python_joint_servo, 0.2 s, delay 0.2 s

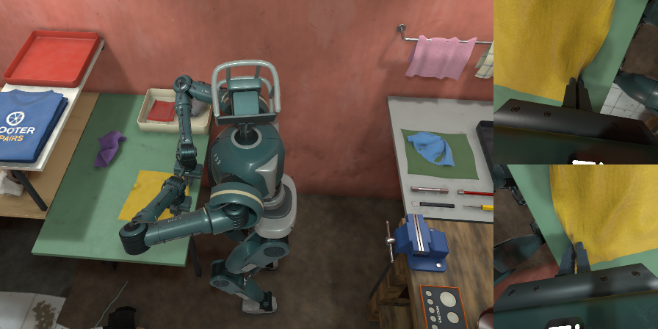R joints 81 33 -109 133 62 -79 18, 286 -97 813, 10 -1 -100, 99 -6 10, 6. L joints 90 24 -116 126 68 -71 13, 307 62 813, 11 -1 -99, -99 7 -11, 3. Torso joints 364. Base. Camera -59 918 2274, 6 -61 -79, -100 -8 -1
right.servo_j([1.416, 0.581, -1.910, 2.314, 1.087, -1.385, 0.307])
right.gripper.move(0.006)
left.servo_j([1.570, 0.417, -2.022, 2.202, 1.180, -1.232, 0.229])
left.gripper.move(0.003)
torso.move(0.364)
base.move(0.000, 0.000, 0.000)

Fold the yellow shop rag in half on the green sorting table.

right.servo_j([1.418, 0.575, -1.914, 2.308, 1.065, -1.394, 0.315])
right.gripper.move(0.001)
left.servo_j([1.591, 0.408, -2.043, 2.200, 1.171, -1.216, 0.241])
left.gripper.move(0.002)
torso.move(0.362)
